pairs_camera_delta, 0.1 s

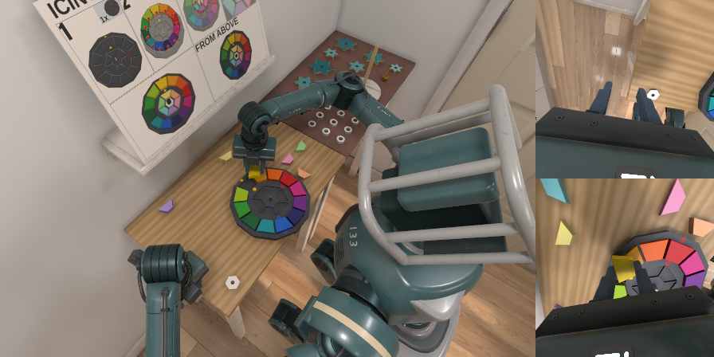R -37 -29 920, -2 54 84, 100 9 -3, 32. L -174 251 693, -2 54 84, 62 -66 44, 43. Base. Camera 819, 2 -54 -84

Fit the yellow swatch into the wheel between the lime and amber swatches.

R: position x=-14 y=+19 z=-5 rotation rx=-0.9 ry=+11.7 rz=+18.5 grip=-3 | L: position x=+0 y=+0 z=+0
